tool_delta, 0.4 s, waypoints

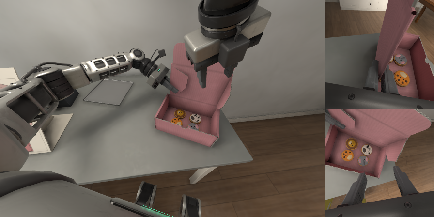R 130 145 238, 32 90 28, 91 -38 18, 54. L 58 298 388, 80 50 -32, -38 0 -93, 7. Base. Head 15 48. Camera 420, 0 74 68, 100 0 0

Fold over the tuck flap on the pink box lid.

R586563466469530440500 L500500500500500499497 B499500500
